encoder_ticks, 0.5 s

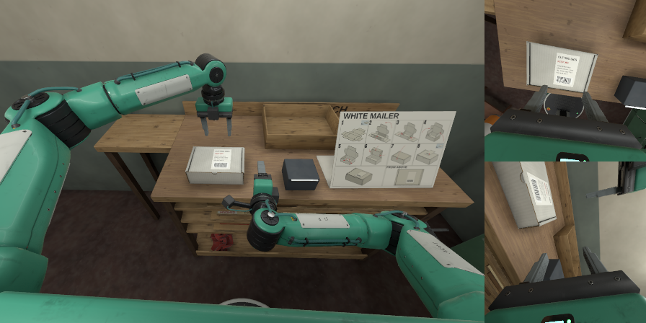R joints 49 25 -84 130 -25 -101 -12, 517 -34 162, 97 2 -24, 24 1 97, 70. L joints 92 27 -87 83 92 -95 57, 660 117 219, 0 0 -100, 2 -100 0, 71. Torso joints 672. Base. Head 3 46. Camera 136 4 614, 69 3 -72, 5 -100 0
2601,2327,1092,3528,1759,902,1914,70,3100,2356,1064,2997,3091,972,2701,71,672,0,0,2048,2080,2568

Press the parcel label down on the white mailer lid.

2601,2327,1092,3528,1759,902,1914,70,3099,2354,1063,2995,3090,973,2701,71,672,0,0,2048,2080,2568
